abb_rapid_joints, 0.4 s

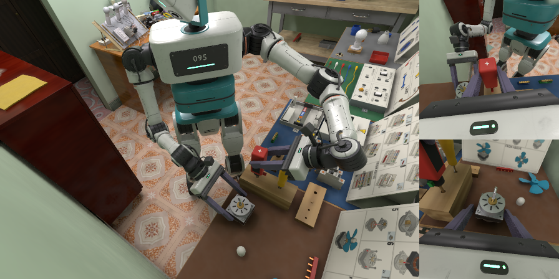R joints 20 0 -24 98 -152 69 -23, 551 40 38, 50 60 -63, 76 -65 0, 90. L joints 77 31 -70 55 -52 107 -95, 472 131 183, -52 -63 -58, -78 62 2, 42. Torso joints 369. Base. Camera 863 -25 759, -66 1 -75, 13 99 -10
T_ROB_R: MoveAbsJ [19.5,0.0,-23.6,98.5,-151.8,68.8,-22.7], vmax, fine, tool0;
T_ROB_R: g_MoveTo 90.4;
T_ROB_L: MoveAbsJ [77.3,31.2,-70.3,55.3,-52.3,106.9,-95.5], vmax, fine, tool0;
T_ROB_L: g_MoveTo 41.8;
Set_torso [369.2];
Set_base [0.0,0.0,0.0];

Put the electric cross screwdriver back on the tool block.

T_ROB_L: MoveAbsJ [77.5,31.2,-70.5,55.4,-52.6,106.9,-95.3], vmax, fine, tool0;
T_ROB_L: g_MoveTo 61.8;
Set_base [-0.1,0.0,0.0];
